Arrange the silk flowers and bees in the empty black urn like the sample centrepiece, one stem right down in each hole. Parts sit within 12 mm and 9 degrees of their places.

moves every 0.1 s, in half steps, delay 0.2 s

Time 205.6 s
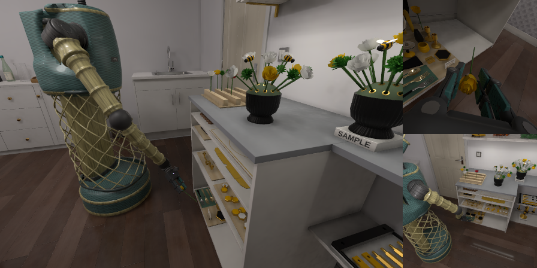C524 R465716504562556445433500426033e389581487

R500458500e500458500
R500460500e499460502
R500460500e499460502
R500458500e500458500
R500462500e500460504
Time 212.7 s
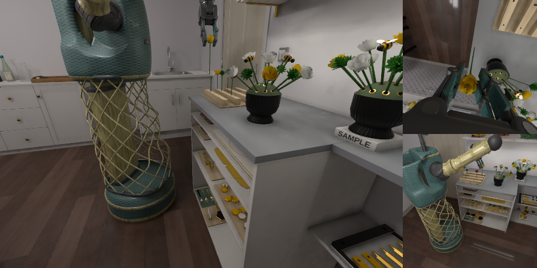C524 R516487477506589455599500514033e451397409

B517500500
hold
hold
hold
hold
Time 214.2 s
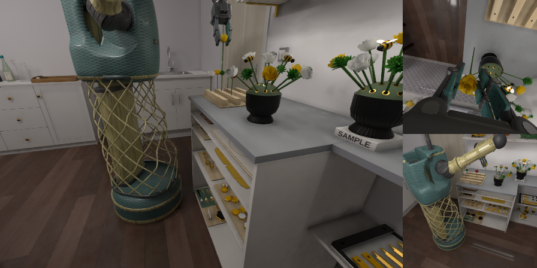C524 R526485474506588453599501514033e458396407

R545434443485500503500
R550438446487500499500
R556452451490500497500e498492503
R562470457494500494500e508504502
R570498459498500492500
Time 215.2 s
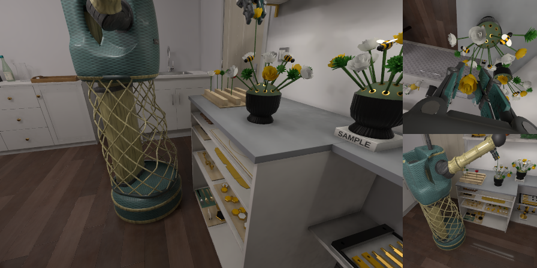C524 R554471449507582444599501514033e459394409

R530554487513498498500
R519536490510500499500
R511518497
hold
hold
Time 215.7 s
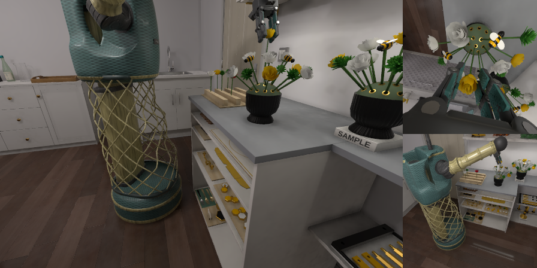C524 R565486444506589454599500514033e464404407

hold
hold
R500500500
R501506498
R500518496
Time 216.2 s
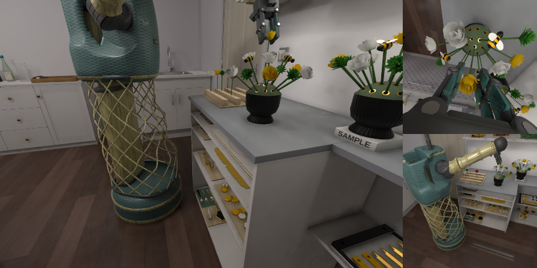C524 R565487444506589455599500514033e464404407

R502524492e502518492
R503526490
R502526492
R501528498
R499530502
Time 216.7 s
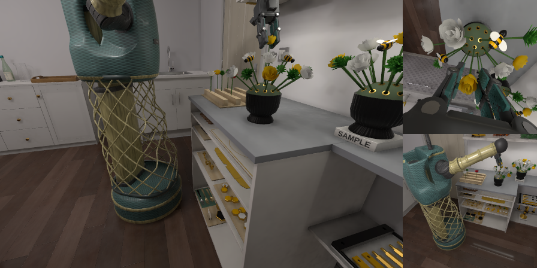C524 R566492442506589455599500514033e465408406

R499532502
R500530500
R500522500502498501500
R500514500502498501520
R499506502500500500500
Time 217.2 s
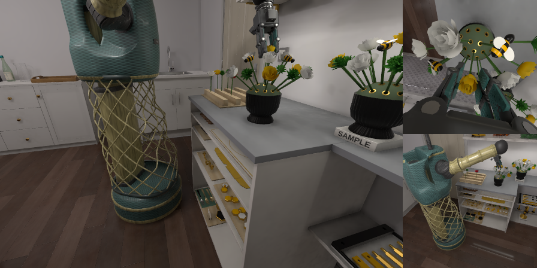C524 R566501442506589455599500514033e467411406

hold
hold
hold
hold
hold
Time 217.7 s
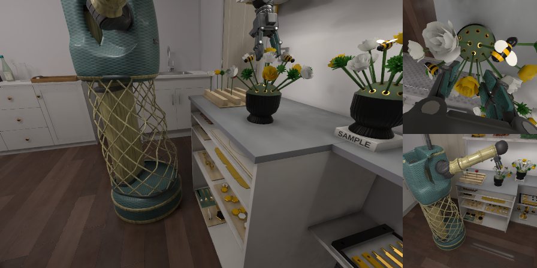C524 R566502442506589455599500514053e467411406

R498476508
R497454517
R493448528502498501500
R487460539502494504500
R481476556504486505500
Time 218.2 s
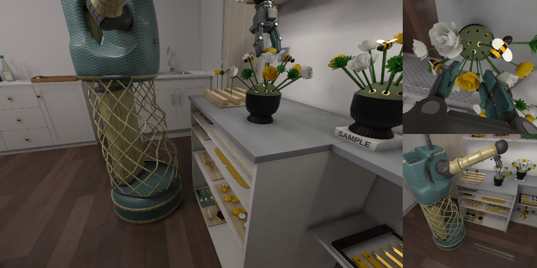C524 R565496444506589456599500514053e466408407

R474492573505480507500e505494507
R464506586507476508500e509502508
R460514593508474509500
R460520593507472508500
R459522594508472507509
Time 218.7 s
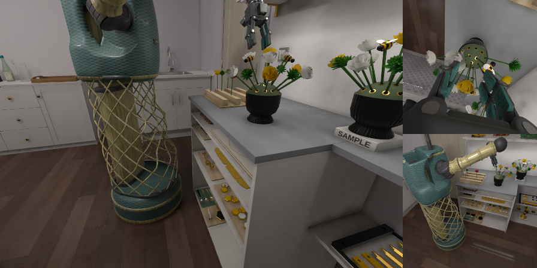C524 R558492462508592461595505531053e467406409

R460522593509472508500
R459522592509472508500
R459524592509472505500e527510518
R460524593509470505500e528512519
R459526594509470505500e532510525
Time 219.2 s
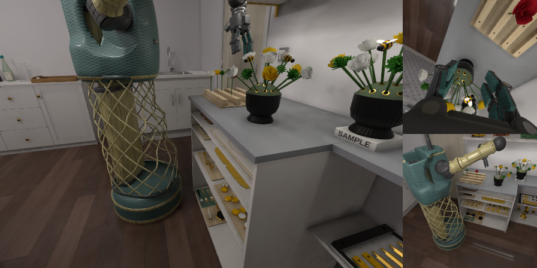C524 R547498488511595470583508556062e474406414

R459524594507470504500e533508531
R459524594507470504500e537510533
R459524592507472504500e537512535
R459524592508472502500e539510541
R459526592506470501500e541512542
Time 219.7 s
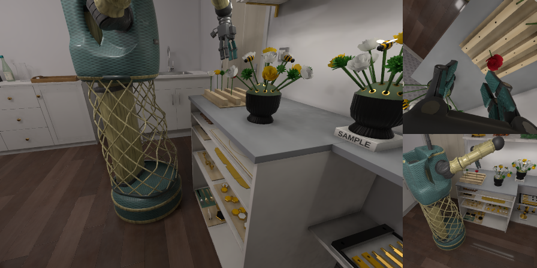C524 R536505513515597479563506577062e483408423

R459524594506470501500
R460524593506470501500
R461524591506470501500
R463524585505472499500
R469518570505478499500
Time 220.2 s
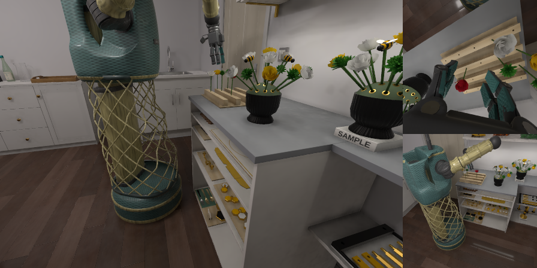C524 R525512539518598489539503592062e495411437

R478512550504484500500e522516529
R490508525
R497504505
hold
hold
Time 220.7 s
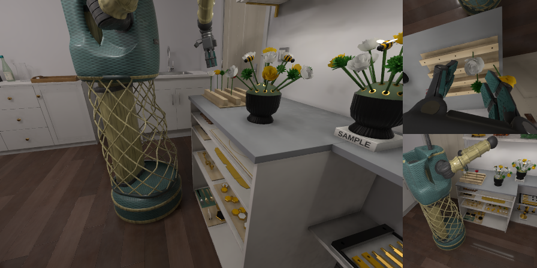C524 R519516553520598495525500597062e500413445

R499518502
R501538503
R501550503
R500554500
R500546500e513532505
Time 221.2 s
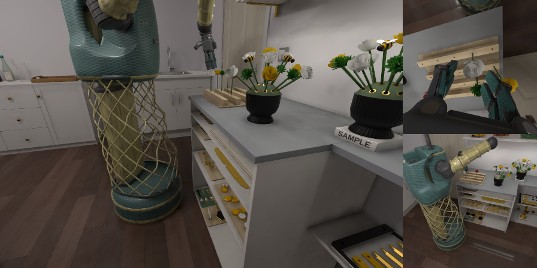C524 R519521553520598495525500597062e503417447

R499536502500500500470e511528504
R499522502
R500510500
hold
hold
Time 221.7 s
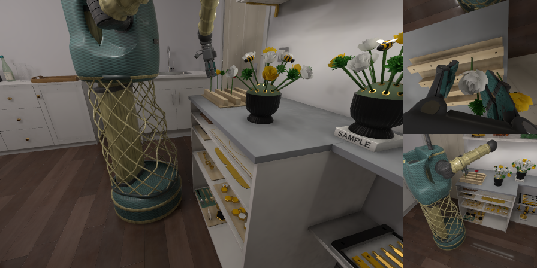C524 R519531553520598495525500597045e505423448

hold
hold
hold
hold
hold
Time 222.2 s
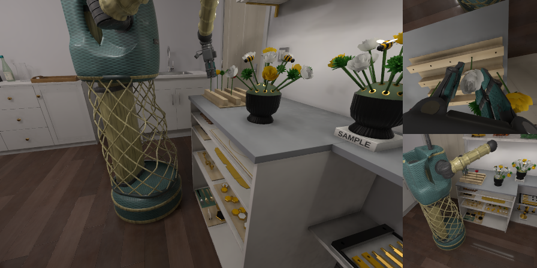C524 R519531553520598495525500597034e505423448

R500480500
R500454500
R501438498
R503438495497498501500e481464489
R516454477492498502500e482472487
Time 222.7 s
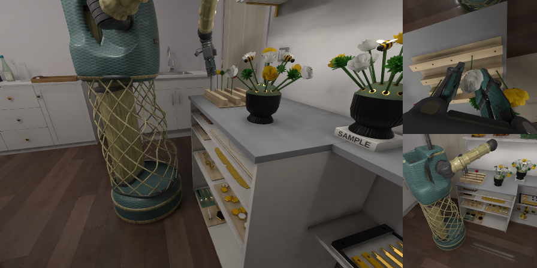C524 R519526553520598495525500597033e504419447

R530470455486498504500
R545480434478496506500
R555486421473496507500
R561486415472496509500
R562488413472496509500
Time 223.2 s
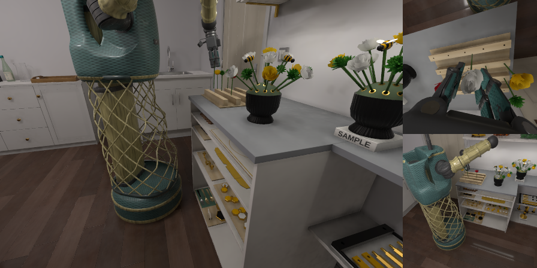C524 R526515541517597483522513597033e497409443

R562490416472496509500e496490500
R563490419473496507500
R568492419473496507500
R569492420471496506500
R571492421470494508500
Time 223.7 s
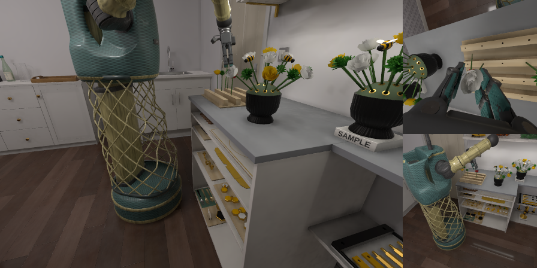C524 R543512518510591460516538591033e496406442

R571492421473494507500
R573494422473496507500
R571494421473496507500
R568492426475496507500e516510521
R563492435476496505500
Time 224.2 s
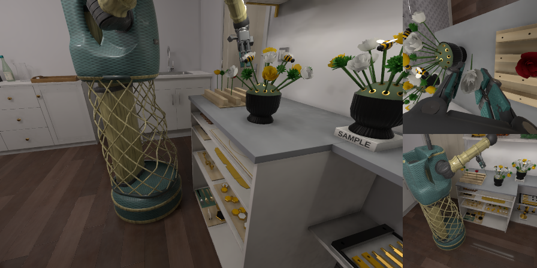C524 R563510496504579439509561579033e498405448

R548496449482498503500
R532498465486498504500
R517498482
hold
R500500500
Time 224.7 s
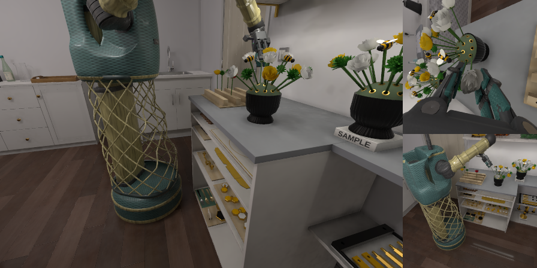C524 R576508482501568427504573568033e501407452

hold
hold
R504502500
R505506499
R505514491
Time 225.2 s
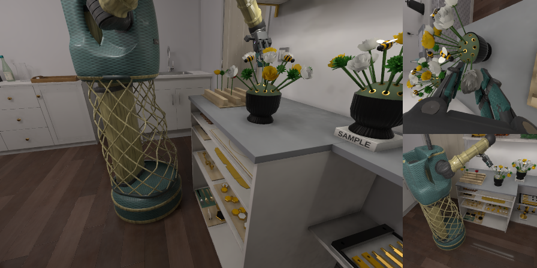C524 R576508481502568427504573568033e501407452

R505518484
R499520481498500499500
R493522480
R490524481497498501500
R493526480496498500500
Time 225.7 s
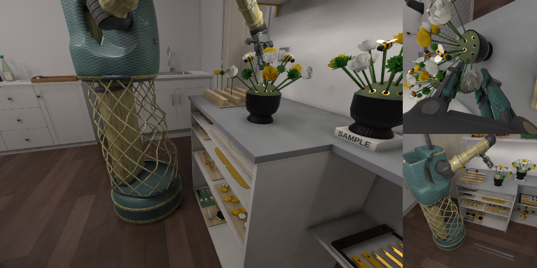C524 R577512478502567426504574567033e502410451

R496522484
R496514491498500499520
R497508498
R499508502
hold
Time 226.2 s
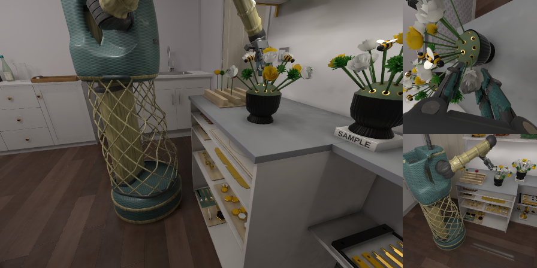C524 R575518474503565424504576565047e502412449

R501500503
hold
hold
hold
hold
R501484522
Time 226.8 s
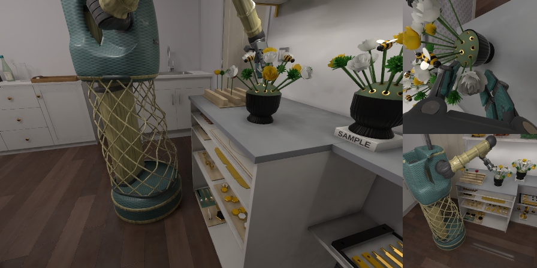C524 R575519474503565424504576565053e502412450

R501466542
R499456557501502498500
R493458565504508493500
R480472574507516483500e504490521
R466486579511526474500
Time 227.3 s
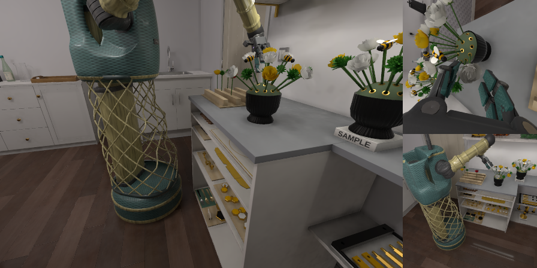C524 R575512483503566425506575566053e503409454

R457498586514534469500
R454502591516538465509
R450508591517542463500
R449510588518544464500
R451510585517544466500
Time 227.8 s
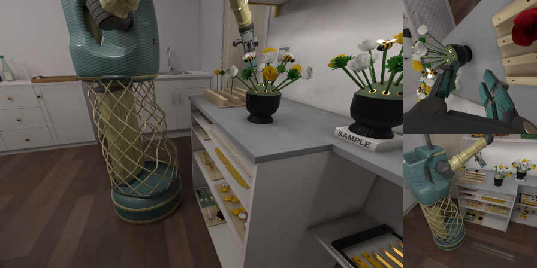C524 R565510507502574433544560567059e504407459

R452510588516544468500
R451510589518546469500e512510523
R449512588517548471500
R450512587518548473500
R450512587518548473500
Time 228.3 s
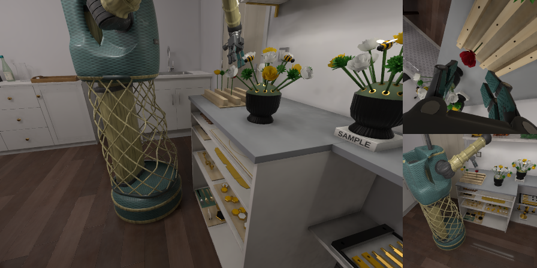C524 R550513533502584446586526543062e507408467

R454510584517548475500
R457508579515544478500
R467508562512534484500
R476506542509524489500
R488504521505514496500
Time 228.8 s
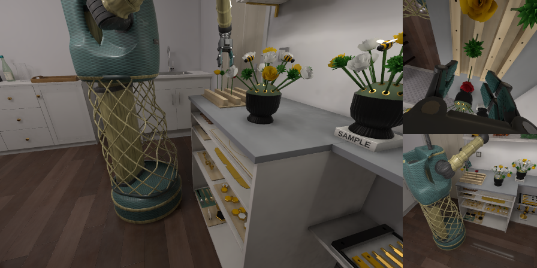C524 R538515555501590457600502507062e510408476

hold
R500500500502500501500
hold
hold
hold
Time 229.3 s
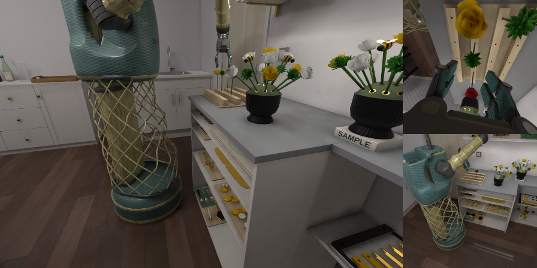C524 R537516557500591459600500501062e510408477

R497520501
R496542500
R497552498
R498552499
R498548499e512534503
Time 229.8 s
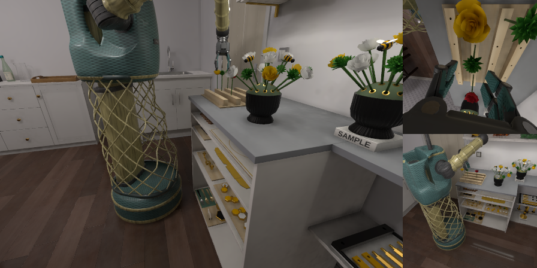C524 R536523557500591459600500501062e512412478

R500536500500500500468
R500522500
R500510500
hold
hold
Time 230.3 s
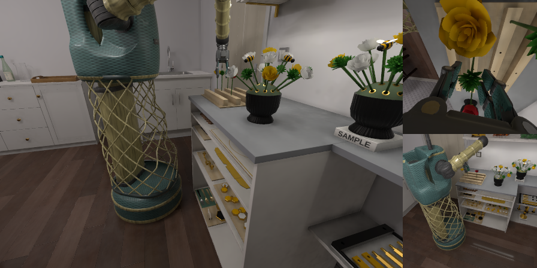C524 R536531557500591459600501501044e514418479

hold
hold
hold
hold
R500478500
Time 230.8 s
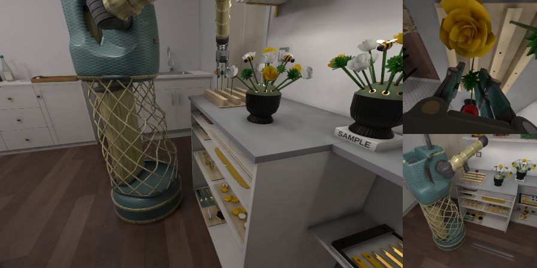C524 R536531557500591459600501501032e514418479

R500452500
R499438497
R497440489499502497500
R495456465500508493500
R493474440500514488500
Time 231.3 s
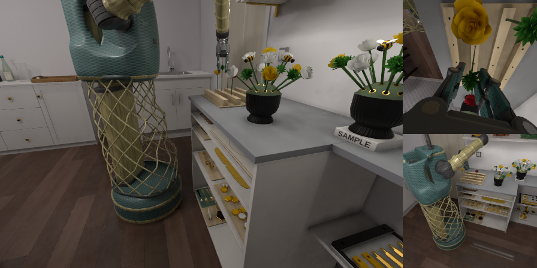C524 R536519556501591459600499501031e510410476

R489484415500520484500
R485490399499524481500
R484492392499526478500e454472411
R484492392500526477500e452478412
R488492394501526478500
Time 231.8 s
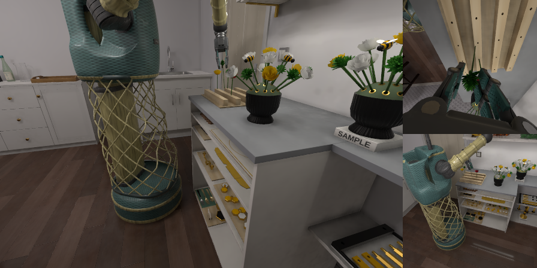C524 R533515532508591459597483482031e501401457

R489494395501526478500
R491492396501526478500
R492490394502526476500e434490414
R493490392503526474500e429498411
R493492392503526474500e427502414
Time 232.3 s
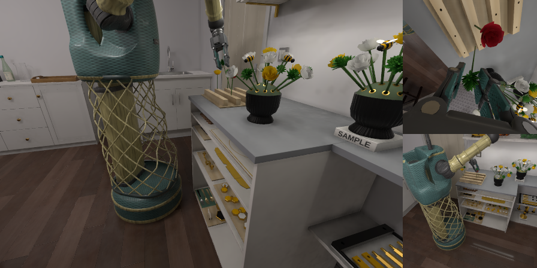C524 R530513503518589458583464458031e484397433

R493490392503526474500e423506414
R495490393504524472500
R494490395506524473500
R490492397506524473500
R489490403506522473500e404530422
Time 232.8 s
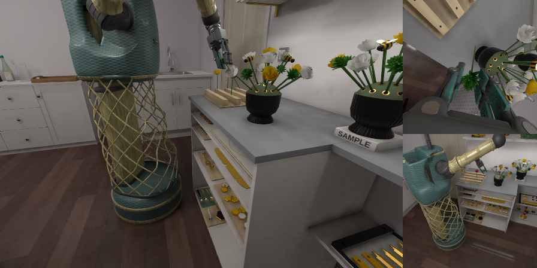C524 R528511473529585457560449438031e461399408

R486492416506518473500e406538427
R485492438504514477500
R486496460502510485500
R495496481501504491500
hold
